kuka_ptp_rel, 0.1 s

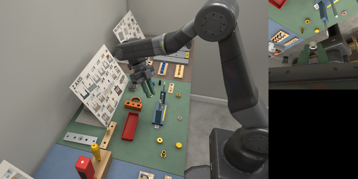R joints 13 41 72 12 99 20, 482 -116 234, -46 33 -82, -56 -83 -1, 19. Torso joints 481. Base. Camera 382 483 811, 21 -71 -67, -96 -27 -2

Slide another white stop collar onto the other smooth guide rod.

PTP_REL {A1 0.41, A2 0.15, A3 1.83, A4 -3.42, A5 -1.56, A6 -5.80}
GRIP(0.0)
